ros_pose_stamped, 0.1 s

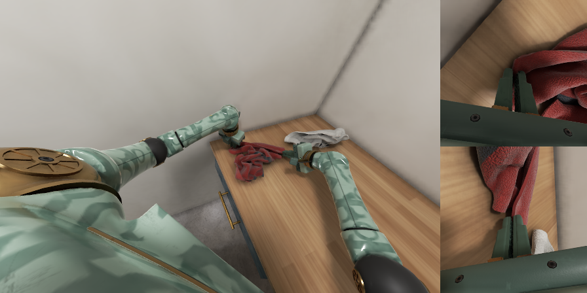R 649 32 834, 42 65 -63, 35 53 77, 2. L 573 263 818, 25 -3 -97, -6 -100 2, 5. Base. Head 34 49. Camera 137 44 1355, 55 37 -75, 56 -83 0
right_pose: {position: {x: 0.6495, y: 0.0320, z: 0.8340}, orientation: {x: 0.260, y: 0.866, z: 0.410, w: 0.121}}
right_gripper: {position: 0.0021}
left_pose: {position: {x: 0.5729, y: 0.2631, z: 0.8178}, orientation: {x: 0.991, y: -0.028, z: 0.127, w: 0.013}}
left_gripper: {position: 0.0054}
base: {forward: 0.0000, left: 0.0000, turn_left: 0.000}
head: {pan: 0.599, tilt: 0.848}

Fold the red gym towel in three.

right_pose: {position: {x: 0.6498, y: 0.0321, z: 0.8337}, orientation: {x: 0.261, y: 0.866, z: 0.409, w: 0.121}}
right_gripper: {position: 0.0000}
left_pose: {position: {x: 0.5728, y: 0.2640, z: 0.8153}, orientation: {x: 0.992, y: -0.028, z: 0.124, w: 0.010}}
left_gripper: {position: 0.0029}
base: {forward: -0.0001, left: 0.0000, turn_left: 0.000}
head: {pan: 0.596, tilt: 0.848}
